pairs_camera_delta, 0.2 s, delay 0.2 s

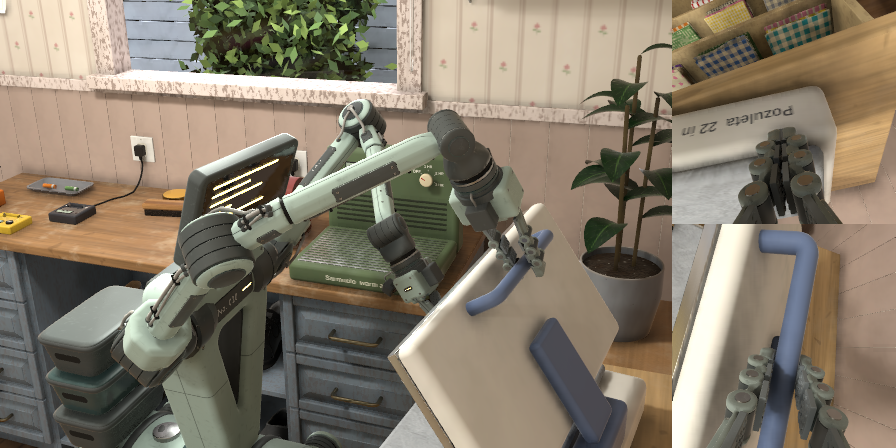R 270 57 1163, 51 69 51, 81 -17 -57, 19. L 226 222 1552, 53 85 4, 49 -34 80, 0. Camera 1684, -3 -93 -38

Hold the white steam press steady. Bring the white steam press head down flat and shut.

R: position x=-21 y=+11 z=+17 rotation rx=-1.3 ry=+0.7 rz=-1.5 grip=-10 | L: position x=+6 y=+4 z=-1 rotation rx=+0.0 ry=-0.1 rz=-0.1
